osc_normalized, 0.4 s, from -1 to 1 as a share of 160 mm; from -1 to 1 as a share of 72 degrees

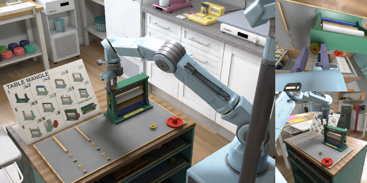R 669 209 206, 0 0 -100, 38 -92 0, 36. Base. Camera -486 949 1005, 68 -51 -52, -61 -79 -2

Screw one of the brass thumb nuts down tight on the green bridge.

[0.050, 0.024, -0.002, 0.000, 0.000, 0.400, -0.01, 0.000, 0.000, 0.000]
